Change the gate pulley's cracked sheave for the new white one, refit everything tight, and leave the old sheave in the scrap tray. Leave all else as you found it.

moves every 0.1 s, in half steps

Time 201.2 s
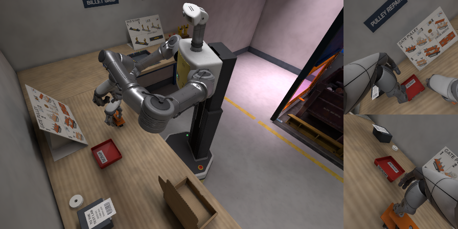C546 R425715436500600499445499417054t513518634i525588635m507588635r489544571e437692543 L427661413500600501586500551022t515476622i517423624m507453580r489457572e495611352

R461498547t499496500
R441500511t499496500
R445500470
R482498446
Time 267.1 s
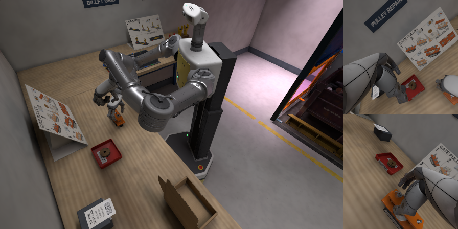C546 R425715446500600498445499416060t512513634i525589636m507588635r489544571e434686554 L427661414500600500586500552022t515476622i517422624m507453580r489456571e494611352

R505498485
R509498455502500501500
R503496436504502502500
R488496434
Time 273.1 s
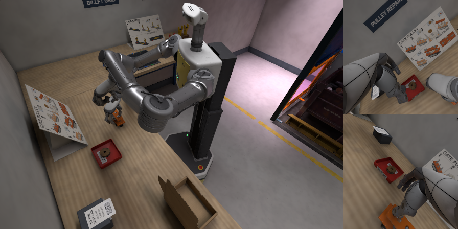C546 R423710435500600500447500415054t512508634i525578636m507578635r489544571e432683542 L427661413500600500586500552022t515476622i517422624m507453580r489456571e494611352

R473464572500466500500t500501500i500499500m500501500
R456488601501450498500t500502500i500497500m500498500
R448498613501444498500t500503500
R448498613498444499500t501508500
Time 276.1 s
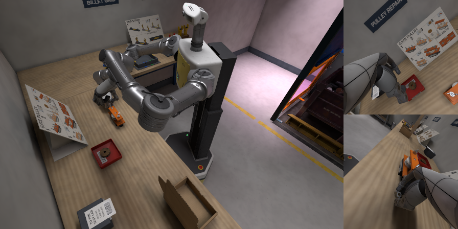C546 R401736484500600500540500408017t516534634i526567636m507567635r489544571e436674578 L427660414500600500586500552022t515476622i517422624m507453580r489456571e494611352

Rt501507498i499497499m500497499r500500498
Rt501511497i499495498m500495498r500500497
Rt501510498r500500497
R502492501t500508498i500494499r500500497
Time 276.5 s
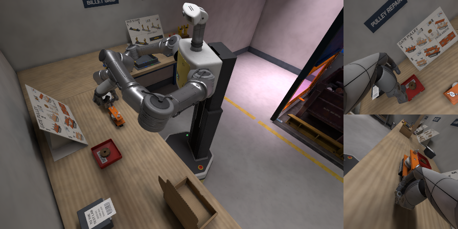C546 R401736484500600500540500408011t517538633i525566635m507564634r489544568e436674578 L427661414500600500586500552022t515476622i517422624m507453580r489456571e494611352

R502470501t500508498r500500497
R502442501t500508498r500500497e489468504
R502414501t500509497r500501497e487454507
R505400498t500509497i499494498r500501497e486450506
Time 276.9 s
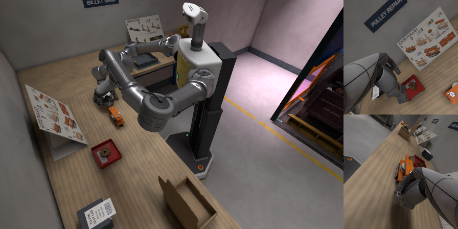C546 R401725484500600500540500408010t517538633i526565635m507564634r489544564e434667580 L427660414500600500586500552022t515476622i517422624m507453580r489456571e494611352

R505406494t500509497r500501497
R509424487500510500500t500508498
R513452475500540500500t500509497r500501498
R518476464500566500500t500509497
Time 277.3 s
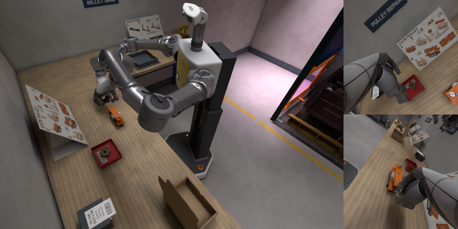C546 R402709481499600500527501404010t517538633i526565635m507564634r489545561e433660582 L427661414500600500586500552022t515476622i517422624m507453580r489456571e494611352

R523490458500576500500
R527496451498580499500
R528500445497580501500e503558468
R525502450496572503500
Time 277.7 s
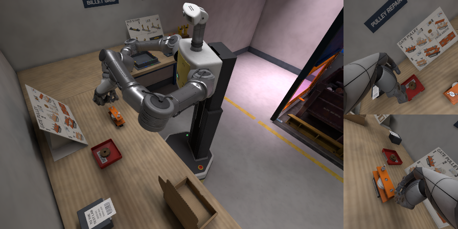C546 R407707471500600501468501405010t517538633i526565635m507564634r489546560e434666580 L427660414500600500586500552022t515476622i517422624m507453580r489456571e494611352

R517514466497552501500
R512522481499528502500
R508514493501512503500
R504504500t500506499i498495499m500498500r500501500
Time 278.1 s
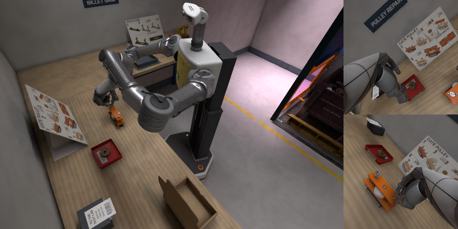C546 R409710466500600500445500417010t517538633i526565635m507564634r489546560e434674574 L427661414500600500586500552022t515476622i517422624m507453580r489456571e494611352

Rt500505499
hold
R502502501t501506498i499496498
R501510503496500500500
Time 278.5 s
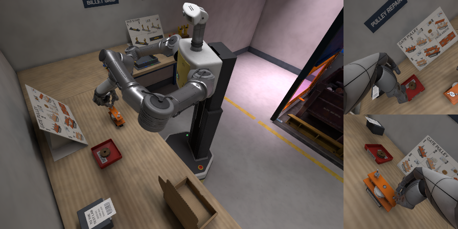C546 R409711466500600500445500417011t516537634i525565635m507564635r489547560e434675574 L427660414500600500586500552022t515476622i517422624m507453580r489456571e494611352

R502518505
R502518505
R502514501
R503508499
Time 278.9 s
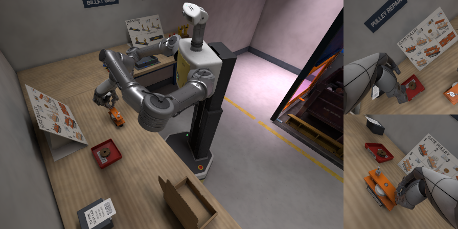C546 R409715466500600498445498417011t516537634i525565635m507564635r489547560e436678575 L427660414500600500586500552022t515476622i517422624m507453580r489456571e494611352

hold
R502498501t501507498i500495499
Rt501507498
Rt500505499i500497499m500499499
Rt500501500i499499500m500499500
Rt500499500i499501500m500501500
hold
Rt500499500i500501500m500501500
Rt500499500i500501500m500502500
Rt499496500i500504500m500504500
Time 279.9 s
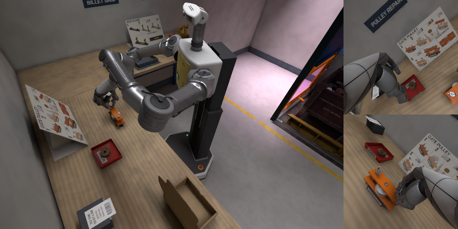C546 R409715466500600498445498417015t516535634i525567635m507565635r489547560e436678575 L427661414500600500586500552022t515476622i517422624m507453580r489456571e494611352

Rt499492500i500508500m500509500r500498504
Rt498489500i500511500m500511500r500499506
Rt498488500i500511500m500512500r500499506
Rt498489500i500511500m500511500r500499506
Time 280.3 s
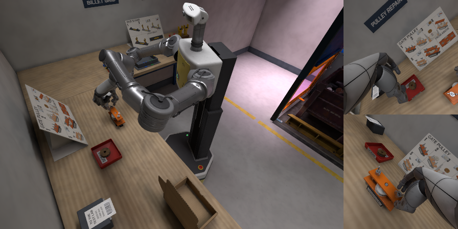C546 R409715466500600498445498417038t514524634i525579635m507578635r489545566e436678575 L427660414500600500586500552022t515476622i517422624m507453580r489456571e494611352

Rt498489500i500511500m500511500
Ri500507500r500499503
hold
hold
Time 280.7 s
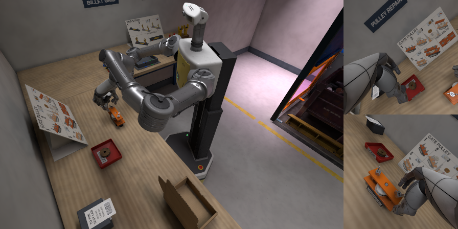C546 R409715466500600498445498417059t512513634i525589635m507588635r489544571e436678575 L427660414500600500586500552022t515476622i517422624m507453580r489456571e494611352

hold
R504498491
R508498462503498499500
R507498436504498500500
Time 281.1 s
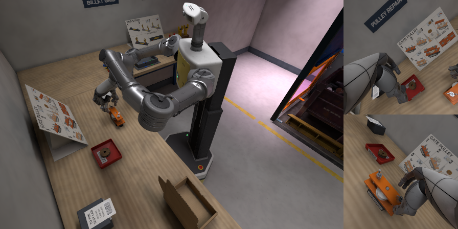C546 R410715460500600499445500416060t512513634i525589635m507589635r489544571e435678571 L427660414500600500586501552022t515476622i517422624m507453580r489456571e494611352

R495496430
R476496445
R456498476
R448498510t501505500
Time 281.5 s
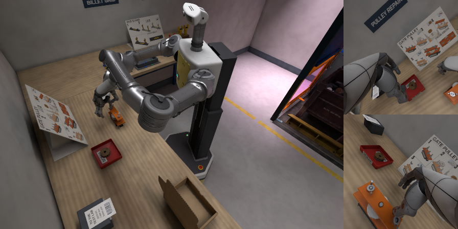C546 R403715452500600501445501416062t512510634i525589635m507589635r489544571e431678560 L427661414499600500586500552022t515476622i517422624m507453580r489456571e494611352

R463498542t501506500
R491498558
R528500552
R553500529t499497500
